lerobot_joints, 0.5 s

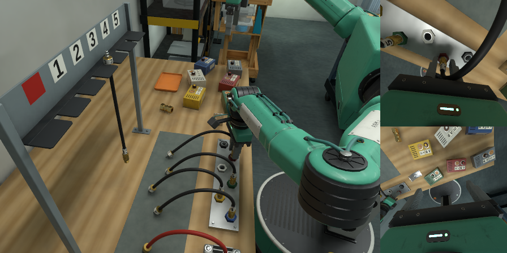R joints 117 25 -94 90 -65 98 -114, 571 -73 1115, 0 0 -100, 0 -100 0, 110. L joints 106 67 -116 129 87 -77 91, 433 306 844, 0 1 -100, 49 -87 0, 30. Torso joints 537. Camera 379 922 1450, 25 -72 -64, -93 -35 4
{"right_j1.pos": 117.4, "right_j2.pos": 24.8, "right_j3.pos": -93.9, "right_j4.pos": 89.7, "right_j5.pos": -65.2, "right_j6.pos": 97.8, "right_j7.pos": -114.4, "right_grip.pos": 100, "left_j1.pos": 106.1, "left_j2.pos": 66.7, "left_j3.pos": -116.2, "left_j4.pos": 129.4, "left_j5.pos": 87.2, "left_j6.pos": -77.5, "left_j7.pos": 90.9, "left_grip.pos": 27, "t1.pos": 537.1}

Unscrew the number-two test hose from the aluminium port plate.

{"right_j1.pos": 117.6, "right_j2.pos": 24.9, "right_j3.pos": -93.8, "right_j4.pos": 89.5, "right_j5.pos": -65.0, "right_j6.pos": 98.0, "right_j7.pos": -114.5, "right_grip.pos": 100, "left_j1.pos": 107.7, "left_j2.pos": 66.4, "left_j3.pos": -117.5, "left_j4.pos": 129.2, "left_j5.pos": 88.2, "left_j6.pos": -77.4, "left_j7.pos": 27.5, "left_grip.pos": 27, "t1.pos": 534.4}
